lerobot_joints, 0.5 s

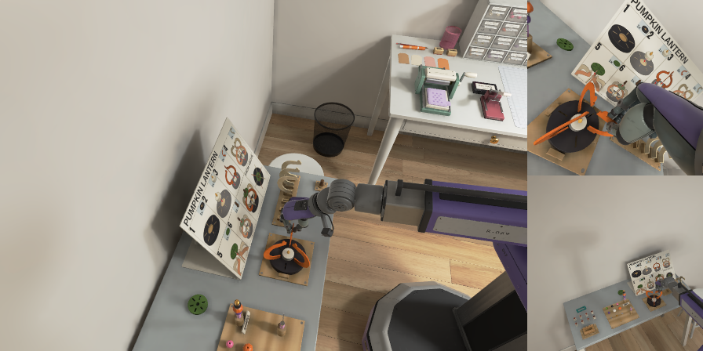R joints 19 82 68 -1 -44 0, 673 -205 119, 0 -2 -100, 94 -33 1, 0, tips 15 40 122, 24 54 121, 6 55 123, -8 29 65, -17 31 57. Torso joints 700. Base. Camera 803 346 1070, -5 -62 -78, -100 7 1
{"j1.pos": 19.2, "j2.pos": 81.5, "j3.pos": 68.0, "j4.pos": -1.3, "j5.pos": -44.1, "j6.pos": 0.3, "grip.pos": 0, "thumb_x.pos": 14.5, "thumb_y.pos": 39.8, "thumb_z.pos": 121.6, "index_x.pos": 24.0, "index_y.pos": 53.7, "index_z.pos": 120.9, "middle_x.pos": 6.3, "middle_y.pos": 54.6, "middle_z.pos": 122.6, "ring_x.pos": -7.7, "ring_y.pos": 28.9, "ring_z.pos": 65.1, "little_x.pos": -16.6, "little_y.pos": 31.1, "little_z.pos": 57.2, "t1.pos": 700.4, "forward.pos": 0.0, "left.pos": 0.0, "turn_left.pos": 0.0}

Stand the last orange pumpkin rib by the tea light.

{"j1.pos": 19.2, "j2.pos": 80.9, "j3.pos": 69.8, "j4.pos": -1.3, "j5.pos": -43.4, "j6.pos": 0.3, "grip.pos": 1, "thumb_x.pos": 14.5, "thumb_y.pos": 38.6, "thumb_z.pos": 121.6, "index_x.pos": 24.0, "index_y.pos": 54.7, "index_z.pos": 120.9, "middle_x.pos": 6.3, "middle_y.pos": 55.5, "middle_z.pos": 122.6, "ring_x.pos": -8.1, "ring_y.pos": 28.9, "ring_z.pos": 64.7, "little_x.pos": -16.6, "little_y.pos": 31.1, "little_z.pos": 56.3, "t1.pos": 700.4, "forward.pos": 0.0, "left.pos": 0.0, "turn_left.pos": 0.0}
